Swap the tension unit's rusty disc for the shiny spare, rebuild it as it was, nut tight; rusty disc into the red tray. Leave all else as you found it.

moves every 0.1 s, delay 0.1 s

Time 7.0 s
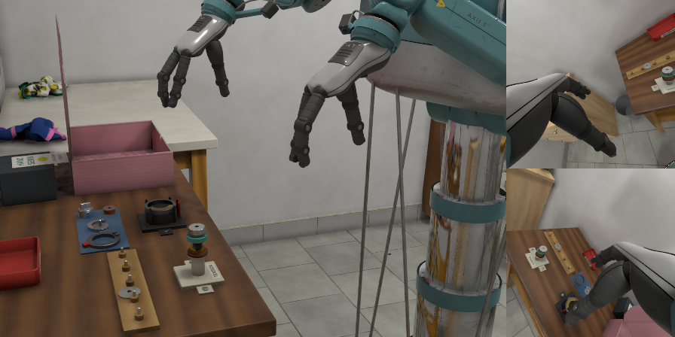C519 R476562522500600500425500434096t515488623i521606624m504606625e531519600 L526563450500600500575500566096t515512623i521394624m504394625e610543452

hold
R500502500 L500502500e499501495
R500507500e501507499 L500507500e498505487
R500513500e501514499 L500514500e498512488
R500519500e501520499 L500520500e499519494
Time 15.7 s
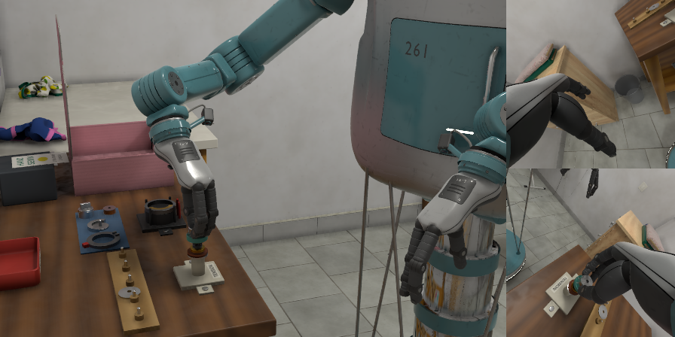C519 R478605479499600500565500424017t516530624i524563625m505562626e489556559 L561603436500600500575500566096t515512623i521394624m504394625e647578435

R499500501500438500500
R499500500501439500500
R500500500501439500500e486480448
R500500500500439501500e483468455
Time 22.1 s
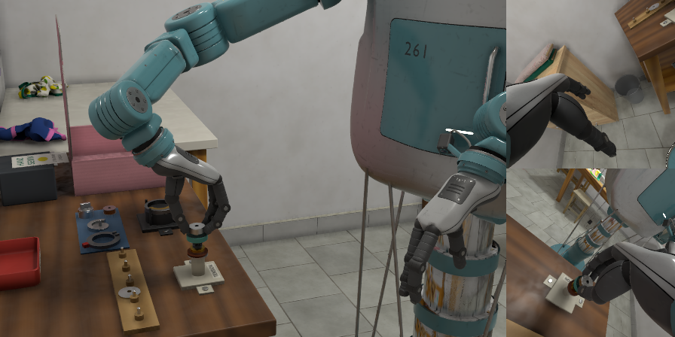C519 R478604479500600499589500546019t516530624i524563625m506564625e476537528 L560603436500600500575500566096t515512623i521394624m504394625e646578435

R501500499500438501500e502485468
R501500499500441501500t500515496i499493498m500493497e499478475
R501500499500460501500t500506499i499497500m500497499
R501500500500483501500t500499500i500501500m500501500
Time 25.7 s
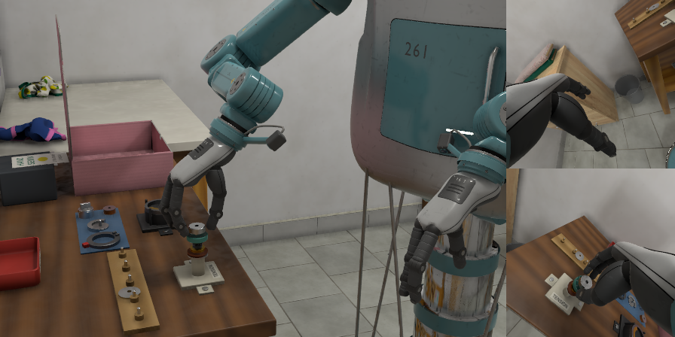C519 R478604479500600499402500483026t515526624i524567625m507567625e491560556 L560603436500600500575500566096t515512623i521394624m504394625e646578435

R501500500501525501500t499500500i500495500m500495500
Rt500499500i500495500m500498500
R500501500501500500500i500494500m500500499
R501501499501488500500t501508498i500498499m500498499e493491509
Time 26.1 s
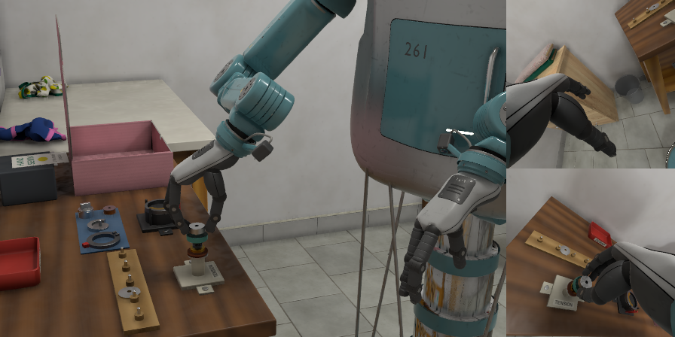C519 R478604479499600500400499505023t515526625i524563626m507565625e494564550 L560603436500600500575500566096t515512623i521394624m504394625e646578435

R501501500501465500500t501516496i499495498m500494498
R501500501500447499500t501516496i499494497m499492498
R500500501500439499500t501516496i498492497m499492497
R500500501500440500500t500517495i498491497m499491496
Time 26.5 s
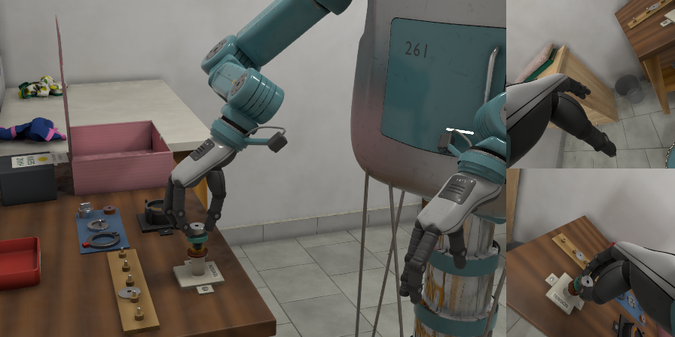C519 R478604478500600501418500443019t516529624i524563625m506564625e487551565 L560603436500600500575500566096t515512623i521394624m504394625e647578435

R500500501500444500500m500491496
R500500502500448499500e484462514
R499499502499454499500
R498499501499460499500
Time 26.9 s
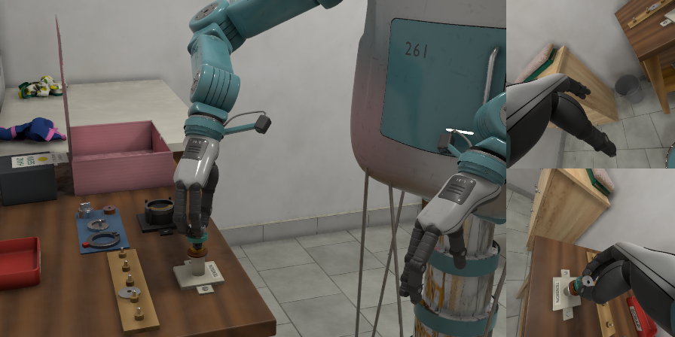C519 R478604479500600501480501402019t516530624i523563625m506564625e481537572 L560603436500600500575500566096t515512623i521394624m504394625e646578435

R498500501500463500500
R498500501500463500500
R498500500500461500500
R498499500500460500500
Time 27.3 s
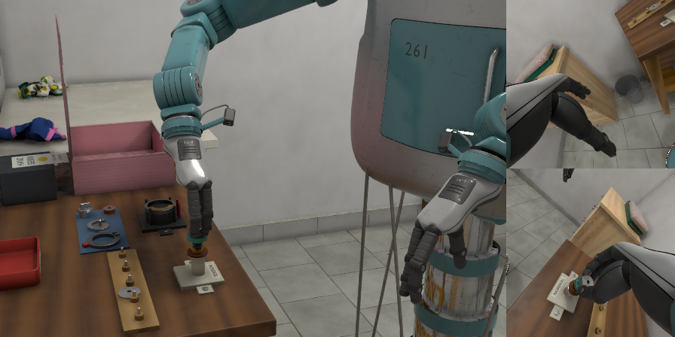C519 R478604479499600501534501406019t516530624i524563625m506564625e478533567 L561603436500600500575500566096t515512623i521394624m504394625e646578435

R498499500500455500500t499517494m500490496
R498499500500446500500
R498499499500440499500e493505448
R498499499500438499500
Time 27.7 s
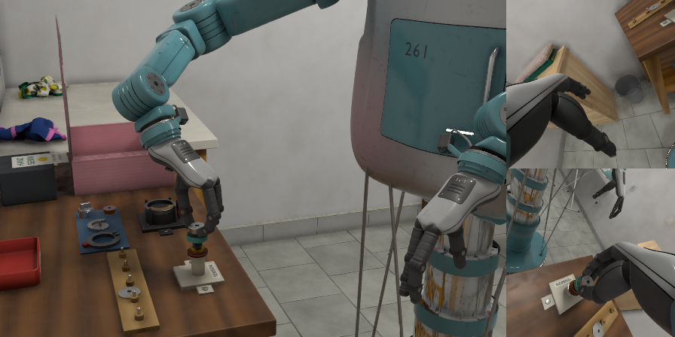C519 R478604479500600500588500453018t516530624i524563625m506564625e475537552 L560603436500600500575500566096t515512623i521394624m504394625e646578435

R499499498500438500500
R499499498500438500500e500494444
R500499498500438500500
R500499498501438501500
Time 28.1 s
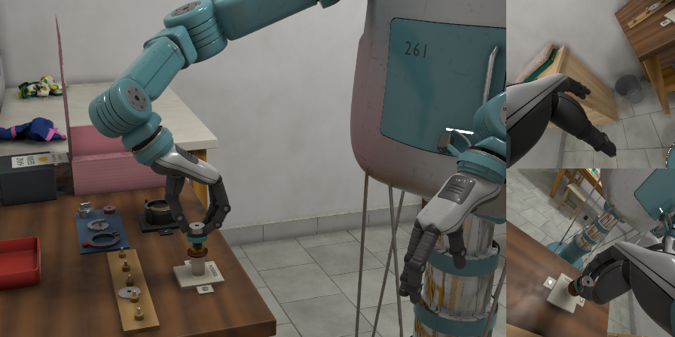C519 R478604479500600499592500540019t516530624i523562625m506564625e475535529 L560603436500600500575500566096t515512623i521394624m504394625e646578435

R500499498501438501500e506492465
R501499498500439500500t499516495i499493498e502484472
R501499498500454500500t499508498i500497499m500495498
R501499499501476500500t500499500i499500500m500500501
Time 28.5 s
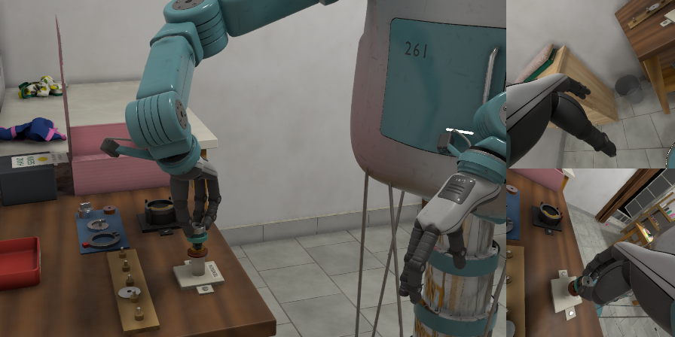C519 R477604479500600499535501594019t516529624i524562625m506564625e476531519 L560603436500600500575500566096t515512623i521394624m504394625e646578435

Ri500501500m500501500
Rt500499500i500502500m500502500
Rt500499500i500502500m500502500
Rt500497500i500503500m500503500
Rt500496500i500503500m500503500
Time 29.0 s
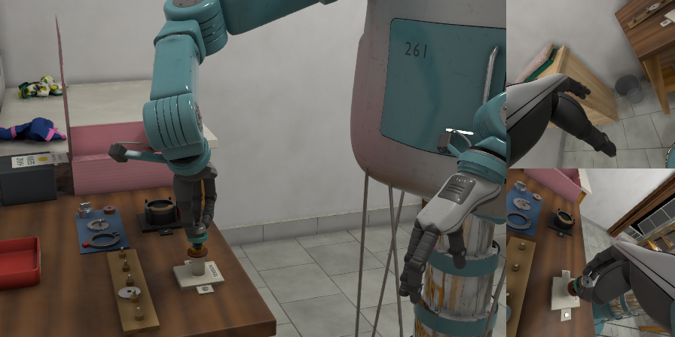C519 R478604478500600500528500596025t516526624i524566625m507567625e476531518 L560603436500600500575500566096t515512623i521394624m504394625e646578435

Rt500498500
R500500500500509500500i500503500
R500499500499532500500t499500500m500501500e498501508
R500500501499552500500t499499500m500501500
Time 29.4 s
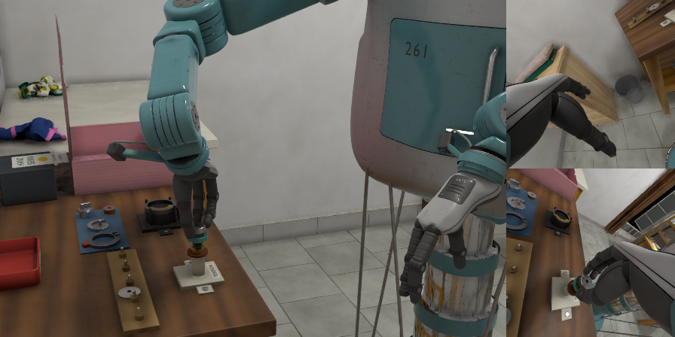C519 R478604478500600500547500588030t516524624i524569625m507569625e476531519 L560603436500600500575500566096t515512623i521394624m504394625e646578435

R500500501500560500500i500501500
R500500501500561500500e493505535
R499500500500561500500
R500500500499561499500
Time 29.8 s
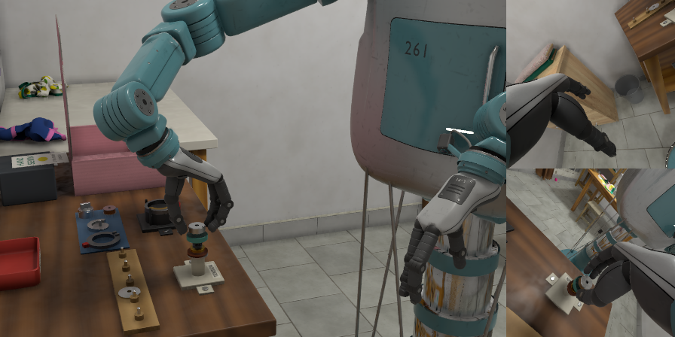C519 R478604479499600500598501520032t515523624i524570625m507570625e474533533 L560603436500600500575500566096t515512623i521394624m504394625e647578435

R500500501499561499500e498499555
R500499501499561500500
R501500501500560500500
R502500500499557500500
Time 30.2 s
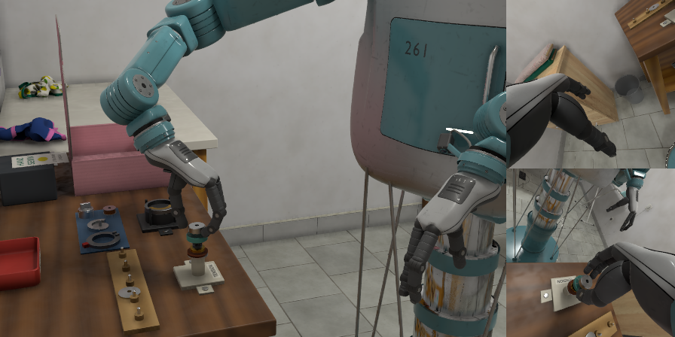C519 R478604479499600501577501436032t515523624i524570625m507570625e474532556 L560603436500600500575500566096t515512623i521394624m504394625e647578435

R501500500499548500500
R501500500499540500500e504490524
R502500500499537500500
R503499500499536499500e509506519
